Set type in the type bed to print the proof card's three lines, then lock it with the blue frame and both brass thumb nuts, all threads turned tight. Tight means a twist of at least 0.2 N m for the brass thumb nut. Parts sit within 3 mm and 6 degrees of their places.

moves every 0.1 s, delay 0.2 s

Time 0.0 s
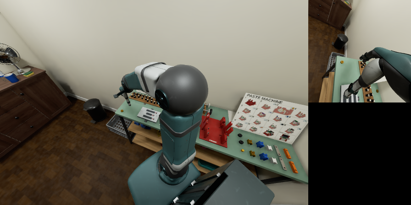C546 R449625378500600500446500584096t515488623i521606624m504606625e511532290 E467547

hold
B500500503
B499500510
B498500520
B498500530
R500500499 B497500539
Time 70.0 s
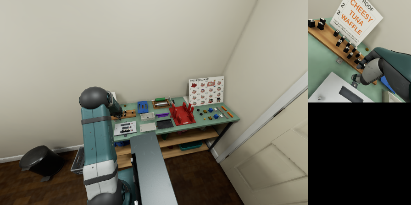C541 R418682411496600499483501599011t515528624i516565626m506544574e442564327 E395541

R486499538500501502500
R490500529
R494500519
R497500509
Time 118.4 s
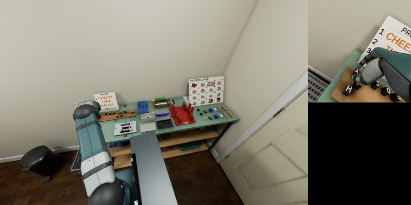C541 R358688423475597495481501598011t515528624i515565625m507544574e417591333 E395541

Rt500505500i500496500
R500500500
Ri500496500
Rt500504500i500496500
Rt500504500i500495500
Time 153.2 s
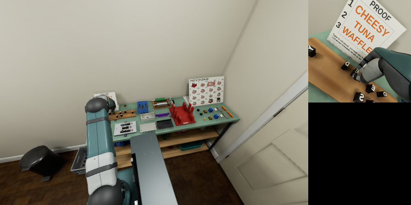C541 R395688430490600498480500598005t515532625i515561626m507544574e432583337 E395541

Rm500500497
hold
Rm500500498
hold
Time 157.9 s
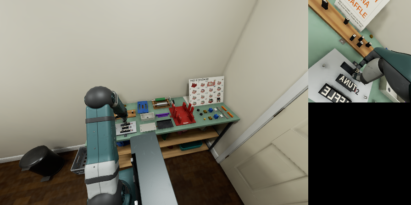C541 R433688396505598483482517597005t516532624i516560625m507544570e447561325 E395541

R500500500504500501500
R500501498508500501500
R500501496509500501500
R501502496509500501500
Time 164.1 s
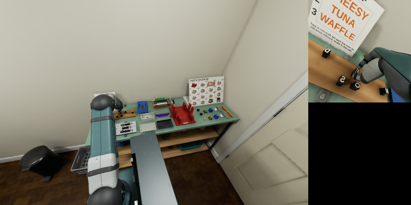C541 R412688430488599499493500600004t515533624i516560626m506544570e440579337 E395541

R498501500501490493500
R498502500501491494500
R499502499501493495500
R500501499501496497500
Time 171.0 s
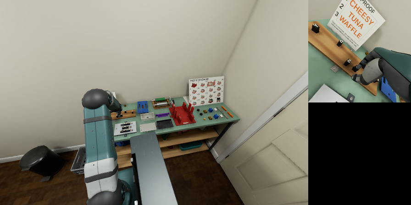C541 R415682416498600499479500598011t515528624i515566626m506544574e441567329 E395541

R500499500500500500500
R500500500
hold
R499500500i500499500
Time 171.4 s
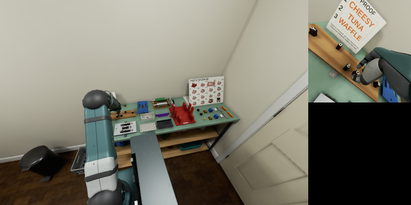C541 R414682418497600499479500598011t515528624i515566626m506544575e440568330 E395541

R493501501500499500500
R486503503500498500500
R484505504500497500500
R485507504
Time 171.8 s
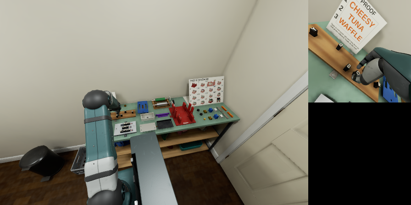C541 R412682418497600499478500598011t515528624i515565626m506544575e439569330 E395541

R491508502500499500500
R496510500500499500500
R499509500
R500508500
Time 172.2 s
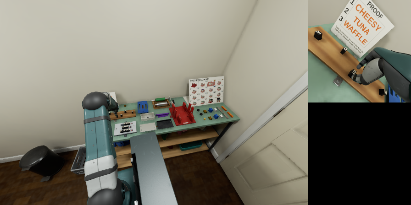C541 R407686419497600499476501597011t515528624i515565626m506544575e437572332 E395541

R500505500
hold
hold
Rt500505500i500494500
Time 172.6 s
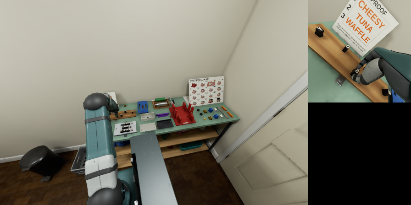C541 R407689419497600499475500597011t515528624i515565626m506544575e437574333 E395541

hold
Ri501494500
Rt500504500i501493500
Rt501503499i501495498m500500499
Rt500503499i500496498m500500497
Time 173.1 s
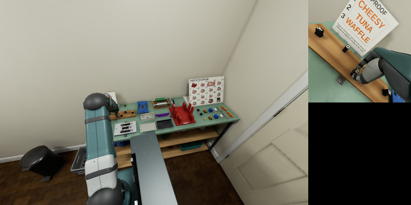C541 R407689419497600499475500597005t515532625i516560626m506544575e437574333 E395541

hold
Ri500498499m500500497
hold
hold
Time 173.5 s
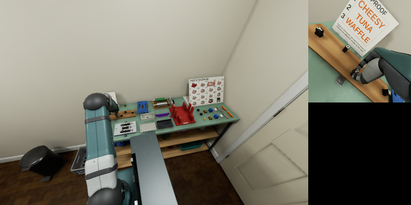C541 R407689419497600499475500597005t515531624i516559625m506544572e437574333 E395541

R500488500
R502477498
R514478487500502500500
R527486476500504500500
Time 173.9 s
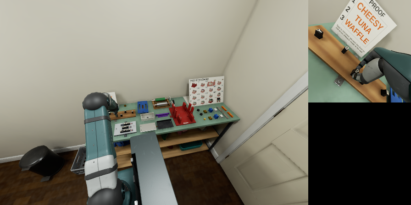C541 R407684419497600499475500597005t515532624i516560625m506544571e437571331 E395541

R533496471500504500500
R532503472500504500500
R525505479500504500500
R517504486
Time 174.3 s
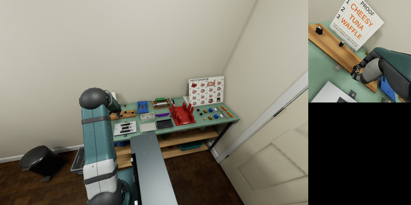C541 R419681408497600500481499598005t515532624i516560625m506544571e443561325 E395541

R509503493499501500500
hold
hold
hold
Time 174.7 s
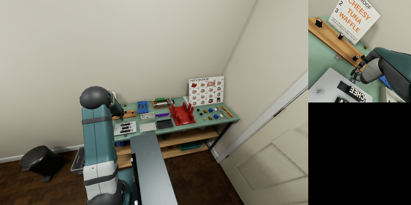C541 R424682404497600500484500599005t515532624i516560625m507544571e445560324 E395541

R501501495497499499500
R502502490494499498500
R502504486492498497500
R502505484491498497500
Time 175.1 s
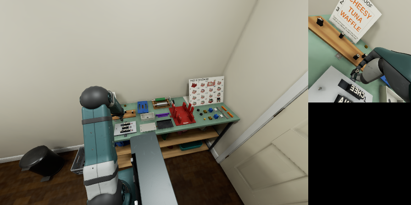C541 R425683402499600495483505598005t515532624i516560625m506544571e445559323 E395541

R502507487492499497500
R502508491494499498500
R501507495
R500506498499500500500t501503499m500500499
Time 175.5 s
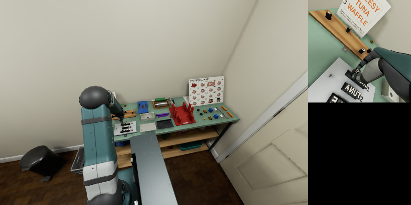C541 R426686396503599484481517597005t515532624i516560625m507544571e445560324 E395541

R500505500
R500504501
hold
hold
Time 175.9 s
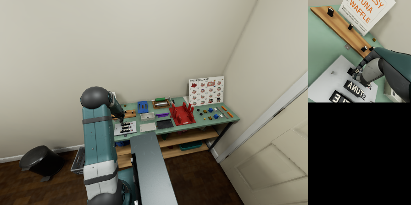C541 R426688395503598483481518597005t515532624i516560625m507544570e444561325 E395541

R500500501
R500500502
R500501500504500501500
R500501498508500502500
R501501496509500502500
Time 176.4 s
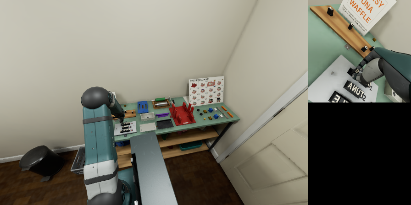C541 R426688396503599484481517597005t515532624i516559625m507544570e444561325 E395541

R501501496508500502500
R502502497507500501500
R503501498505500501500
R504501499503500500500
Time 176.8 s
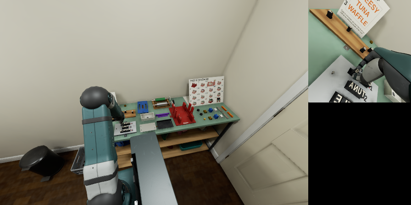C541 R426689395500600496481504598005t515532624i516559625m507544570e445560324 E395541

R503501500
R501501500
R499502500i500498500
Rt500501500i500499500
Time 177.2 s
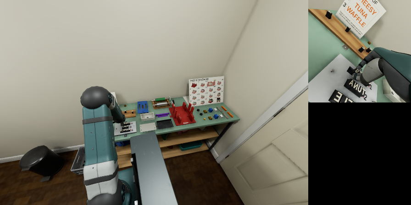C541 R427689395500600500481500598005t515532624i516560625m507544570e445560324 E395541

Rt500499500i500501500
Rt500498500i500502500
Rt500498500
hold
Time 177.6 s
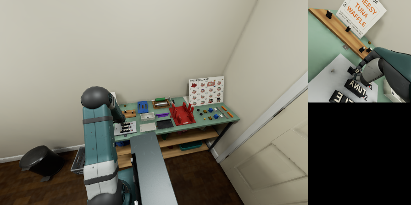C541 R427690395500600500481500598006t515530624i516561626m507544570e445560324 E395541

Rt500501500i500502500m500500501
Rt500501500m500500502
hold
Rm500500502
Rm500500502
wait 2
R499488500t500498500i500502500m500500501
R495478502
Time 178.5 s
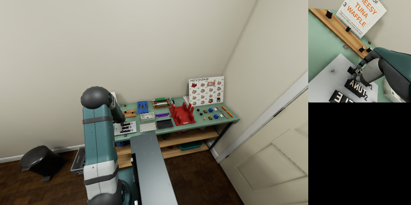C541 R427690395500600500481500598008t515530624i516563626m507544573e445560324 E395541

R479482508500499502500
R461491515499498503500
R452497519499497504500
R451499518500497504500
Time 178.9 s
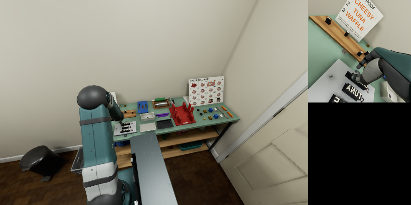C541 R420683397498600500480500598010t515529624i516565626m507544574e442558322 E395541

R451499517500498504500
R450500518499498504500
R450501518499499504500
R451500517499499504500
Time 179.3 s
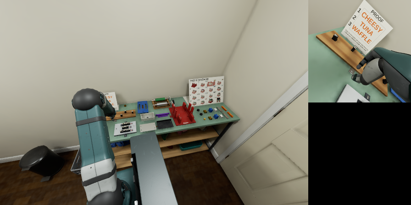C541 R399682405492600498476500597011t515528624i516565626m507544574e433565325 E395541

R454499516500499504500
R460500514500500504500
R471500510500500503500
R482500506
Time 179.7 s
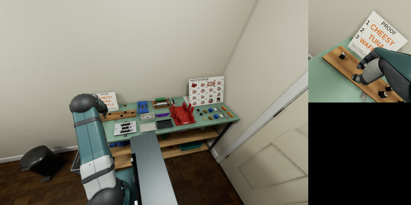C541 R379683413486599496474500597011t515528624i516565626m507544574e425574329 E395541

R492500502500500501500
hold
hold
hold
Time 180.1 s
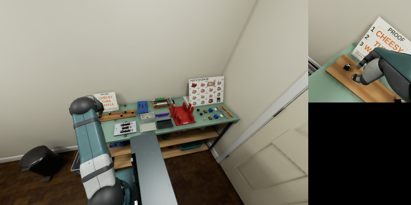C541 R372683415484599496474500597011t515528624i516565626m507544574e423577329 E395541

R493500502500499500500t500501500i499499500
R486501503500498500500
R482503503500498500500
R483505503500498500500
R489507502
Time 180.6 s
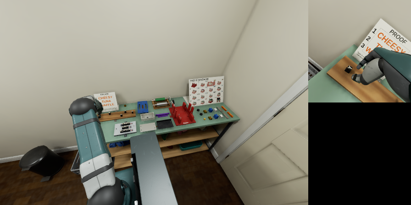C541 R368683416484599495472500596010t515529624i515564626m507544574e421580330 E395541

R495509501
R499509500
R500508499
R500504500
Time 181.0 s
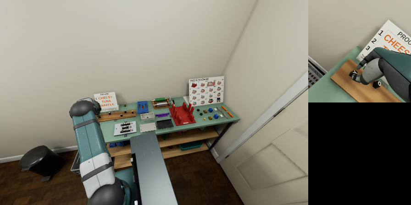C541 R364686417485599495471500596009t515529624i515564626m507544574e419584331 E395541

R500501500
R500500500
Rt500505500i501494500
hold
Ri501493500
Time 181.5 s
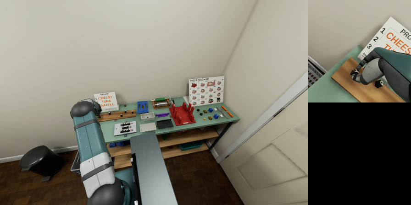C541 R364688417484599495471500596009t515529624i515564626m507544574e419584331 E395541

Rt500504500i501493500
Rt500503499i500496498m500500499
Rm500500498
Rt500503499m500500497
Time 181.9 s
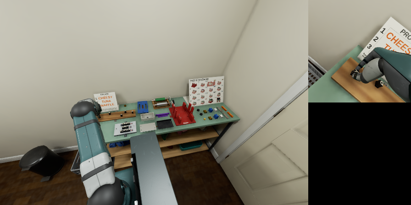C541 R364688417484599495471500596003t515533625i516558627m507544574e419584331 E395541

R500501500m500500497
R500501500
R501501500499503503500
R501502500499507506500
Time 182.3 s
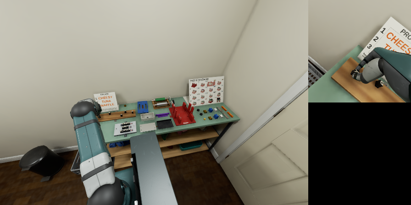C541 R364688417484599495471500596003t515533624i516558625m507544571e419584331 E395541

R502501499498510508500
R502501499498511509500
R502501500499511509500
R502502500499511510500
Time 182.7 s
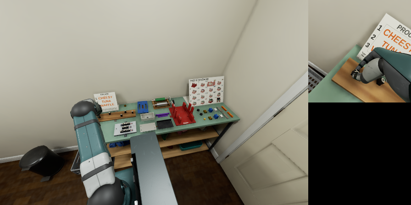C541 R364689417475597495482500598003t515533624i516558625m507544571e420583331 E395541

R502502499499511510500
R502502499499511510500
R502502499500510511500
R502502499501509510500
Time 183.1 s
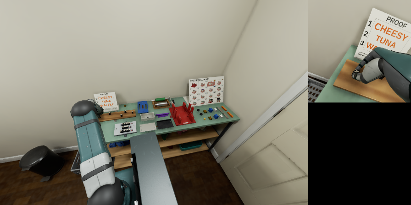C541 R364689417460592499499500600003t515533624i516558625m507544571e420582331 E395541

R502502499501507508500
R501502499500505506500t501502499i500498500m500500499
R501501500500503504500t500501500i500499500
Rt500499500i500501500m500500501
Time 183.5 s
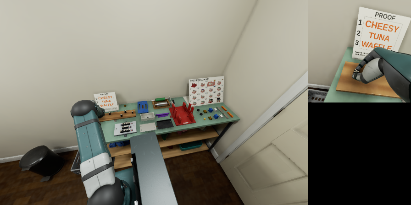C541 R364689417448585506511500599003t515533624i516558625m507544571e420582331 E395541

R500501500t500497500i500503499m500500501
Rt500497500i500504500
hold
Rm500500501
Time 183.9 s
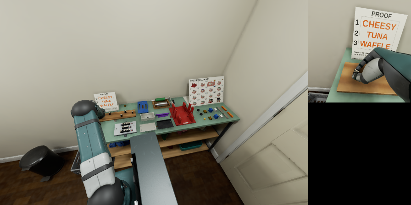C541 R365689417446584507513500599006t515531624i516560625m507544571e420582331 E395541

Ri499502500m500500502
hold
Rm499500502
hold
R500499500
R500497500
R500494500t500498500i500503500
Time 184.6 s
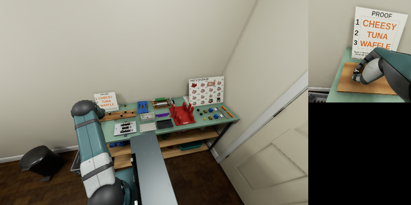C541 R365689417446584507513500599009t515529625i515563625m506544574e421582331 E395541

R500487500500499498500
R501482500501497496500
R501485501503493493500
R501492501504490489500
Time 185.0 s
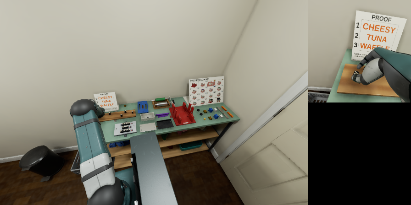C541 R365684417448585506511499599012t515527625i515566625m506544574e421579330 E395541

R500496501504488488500
R501498501504488487500
R501498501504487487500
R501498501504487488500
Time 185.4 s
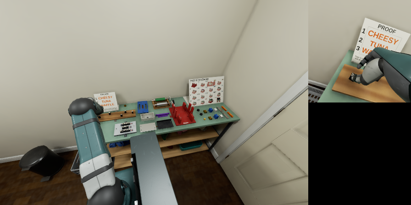C541 R366682417463593504493493599013t515527625i515566625m506544574e422578329 E395541

R500498500504487488500
R500498500503487488500
R501499500503487488500
R501499501504487489500
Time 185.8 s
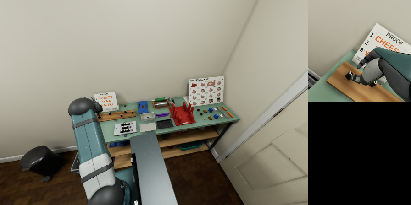C541 R367682417481598504471491595013t515527625i515566625m506544574e421578329 E395541

R501499500504487489500
R501499500503487489500
R500498500503487489500
R501499500503486489500
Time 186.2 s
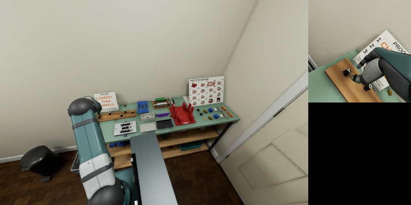C541 R368681418497600507451492587013t515527625i515566625m506544574e421578329 E395541

R501499500503487489500
R501499500503488491500
R501499499503490493500
R500499499502493495500
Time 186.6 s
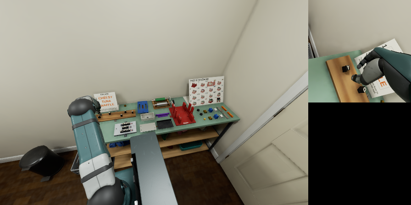C541 R369681418511599512434498575013t515527625i515566625m506544574e420579329 E395541

R500499500
R500500500500499499500
hold
hold
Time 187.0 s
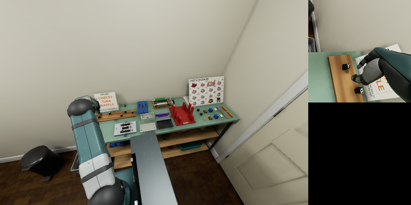C541 R369681418515598515429500571013t515527625i515566625m506544574e420579329 E395541

R499500499502498499500t501502500
R498501499504494498500t501501500i500499500
R496502497507491496500
R495503496509488495500
